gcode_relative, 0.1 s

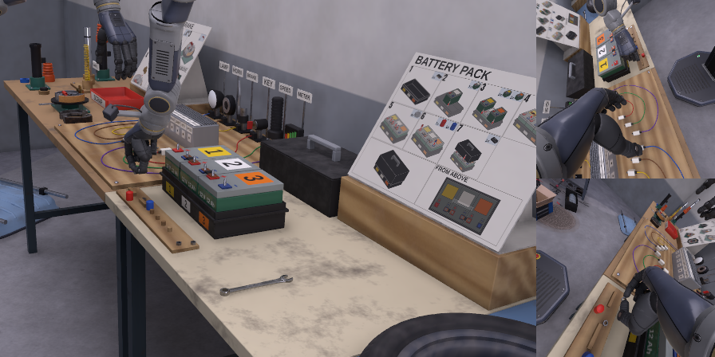R 384 -27 58, 0 0 -100, -1 100 0, 0, tips 18 35 106, 19 55 108, 7 44 67, -9 40 60, -21 40 54. L 420 270 251, -7 25 -97, -25 93 26, 85, tips 15 3 124, 21 -97 125, 4 -97 125, -12 -98 122, -27 -94 107. Base. Camera -90 -1344 534, 50 80 -32, 86 -51 6

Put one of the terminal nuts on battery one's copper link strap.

T1 G91 G1 X1.3 Y-0.6 Z17.5 A0.0 B-0.1 C4.9 S0.0
T1 M100 (index) -0.3 -1.1 -0.2
T1 M100 (ring) -0.5 0.5 -1.0
T2 G91 G1 X0.0 Y0.0 Z0.0 A0.0 B0.0 C0.0 S85.2
